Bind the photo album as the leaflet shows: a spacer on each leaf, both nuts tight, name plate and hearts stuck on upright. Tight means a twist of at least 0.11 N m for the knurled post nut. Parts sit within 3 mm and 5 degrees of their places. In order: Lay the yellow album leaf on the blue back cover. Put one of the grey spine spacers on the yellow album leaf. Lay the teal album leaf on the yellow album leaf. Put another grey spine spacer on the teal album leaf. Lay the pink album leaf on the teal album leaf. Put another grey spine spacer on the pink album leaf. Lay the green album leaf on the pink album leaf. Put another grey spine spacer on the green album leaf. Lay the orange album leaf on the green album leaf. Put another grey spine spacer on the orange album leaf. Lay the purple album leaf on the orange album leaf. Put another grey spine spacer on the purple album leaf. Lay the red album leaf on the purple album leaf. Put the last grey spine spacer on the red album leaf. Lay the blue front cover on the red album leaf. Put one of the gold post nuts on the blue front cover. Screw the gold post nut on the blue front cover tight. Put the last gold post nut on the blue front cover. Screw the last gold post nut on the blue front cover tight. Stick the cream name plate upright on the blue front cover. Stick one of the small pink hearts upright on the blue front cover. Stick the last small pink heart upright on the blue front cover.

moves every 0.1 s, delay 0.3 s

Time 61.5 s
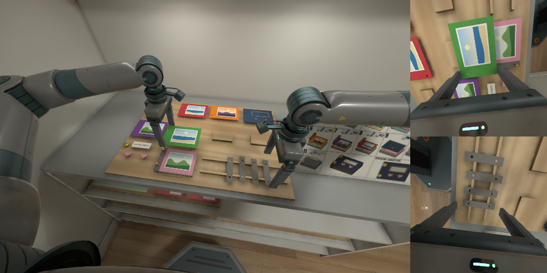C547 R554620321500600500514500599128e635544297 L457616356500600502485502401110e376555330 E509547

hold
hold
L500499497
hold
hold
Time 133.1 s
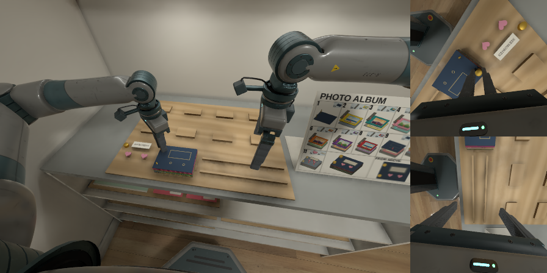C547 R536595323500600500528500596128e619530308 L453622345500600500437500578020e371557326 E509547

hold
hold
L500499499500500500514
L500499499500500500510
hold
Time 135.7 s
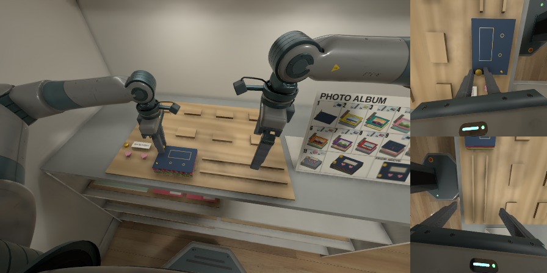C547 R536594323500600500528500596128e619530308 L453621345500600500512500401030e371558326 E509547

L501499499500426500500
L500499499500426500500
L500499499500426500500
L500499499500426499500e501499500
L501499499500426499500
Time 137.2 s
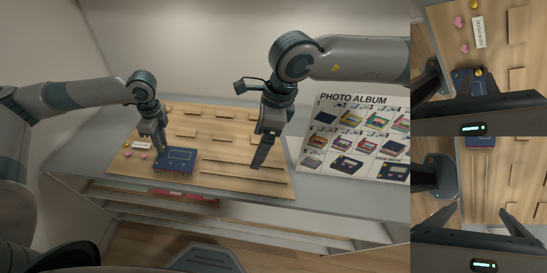C547 R536594323500600500528500596128e619530308 L453621345500600500513500599030e371559326 E509547

hold
L500499499501504500500e500498500
L500499499501523500492e500498500
L500499499500545500500
L500499499500562500500
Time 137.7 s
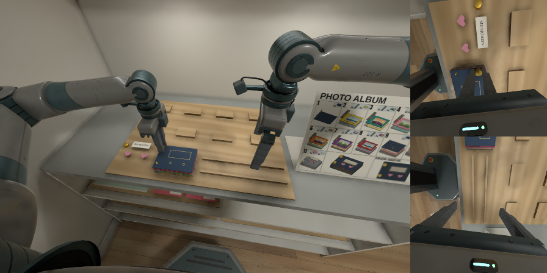C547 R536594323500600500528500596128e619530308 L453621345500600500510500599020e371559326 E509547

L500499499500570500500e499499500
L500499499500572500500
L500499499500573500500
L500499499500574500500
L500499499500574500500e499499500
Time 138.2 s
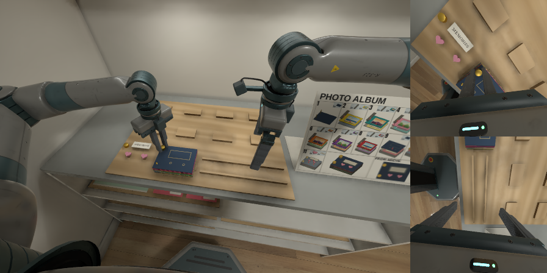C547 R536595323500600500528500596128e619530308 L453622345500600500570500571020e371559326 E509547

L500499498500574500500
L500499498500574500500
L500499498500575500500
L500499499500575500500e499498500
L500499499500574500500
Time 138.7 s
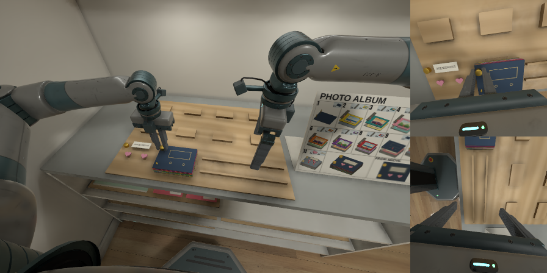C547 R536595323500600500528500596128e619530308 L453622345500600500597500477020e371559326 E509547

L500499499500574500500
L500499499500574500500
L500499499500574500500
L500499499500574500500e502498501
L500499499500574500500
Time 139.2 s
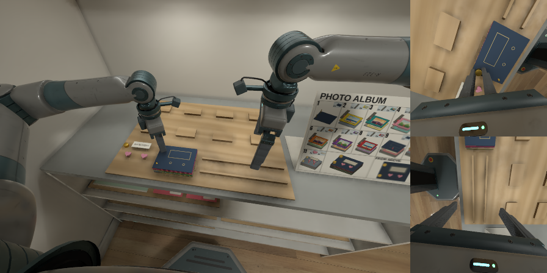C547 R536594323500600500528500596128e619530308 L453622345500600500530500405020e371558326 E509547

L500499499500574500500
L500499499500574500500
L500499499500574500500
L500499499500575500500e501499501
L500499499500575500500
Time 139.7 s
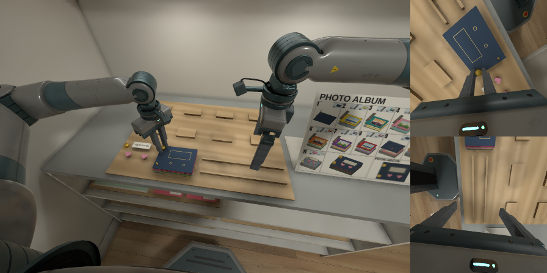C547 R536595323500600500528500596128e619530309 L454622345500600500434500425020e371558326 E509547

L500499499500574500500
L500499499500574500500
L500499499500574500500e501499501
L500499499500574500500
L500499499500571500500
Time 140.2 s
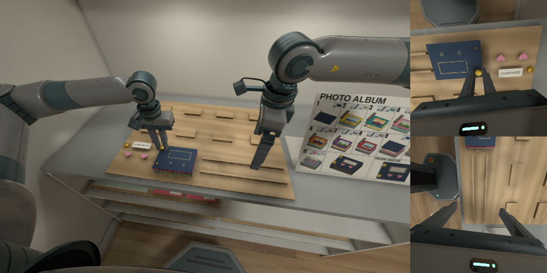C547 R536595323500600500528500596128e619530308 L453622345500600500402500518020e371558326 E509547

L500499499500552500500
hold
hold
hold
hold
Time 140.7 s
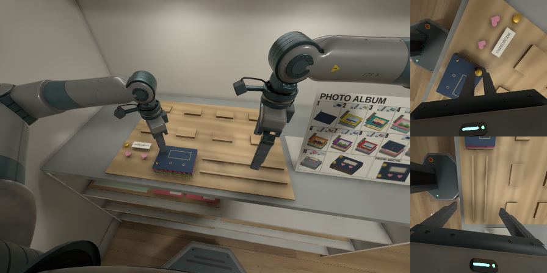C547 R536595323500600500528500596128e619530308 L453622345500600500449500586020e371558326 E509547

hold
L500499499500500500515
L500499499500500500510
L500499499500496500500
L501499499500477500500
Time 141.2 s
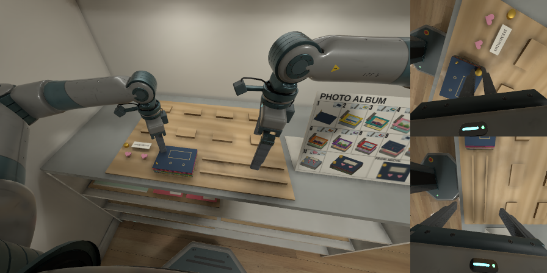C547 R536595323500600500528500596128e619530308 L453622345500600500459500591025e371558326 E509547

L501499499500455500500e501499501
L501499499500439500500
L500499499501431500500
L500499499501428500500
L500499499500426500500e500500500
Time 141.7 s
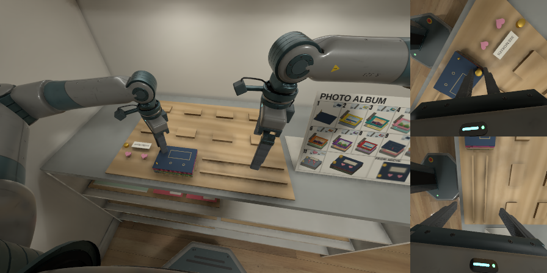C547 R536595323500600500528500596128e619530308 L453622345500600499434500576030e371558326 E509547

L500499499500426500500
L500499499500426500500
L501499499500426500500
L501499499500426500500
L501499499500426500500e503500502
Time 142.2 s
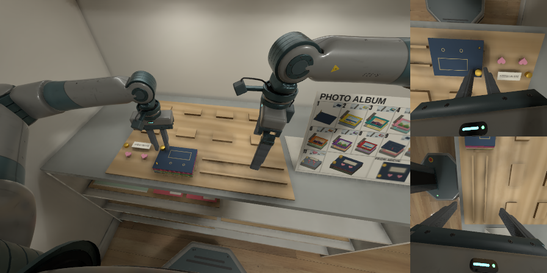C547 R536595323500600500528500596128e619530308 L453622345500600500401500486030e371558326 E509547

L500499499500426500500
L500499499500426500500
L500499499500425500500
L500499499500425500500e502501501
L501499499500426500500
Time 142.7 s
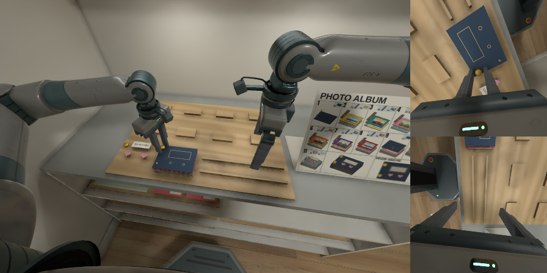C547 R536594323500600500528500596128e619529308 L453621345500600500461500408030e371558326 E509547

L501499499500426500500
L501500499500426500500e500499501
L500499499500426500500
L500499499500426500500
L500499499500426500500
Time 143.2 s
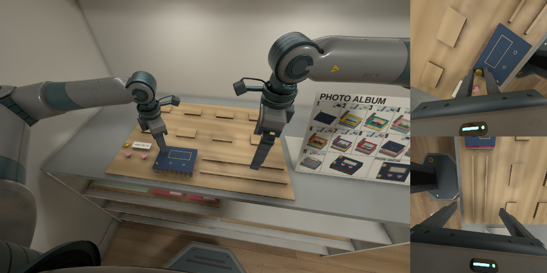C547 R536595323500600500528500596128e619530309 L453622345500600500559500419030e371559326 E509547

L500499499500426499500
L501499499500426499500
L500499499500426500500e499501500
L501499499500426500500
L501499499500426500500
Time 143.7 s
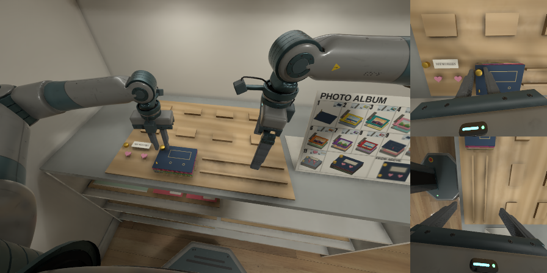C547 R536594323500600500528500596128e619529308 L453621345500600500600500509030e371558326 E509547

L501499499500426500500e501500501
L500499499500429500500
L500499499500448500500
hold
hold
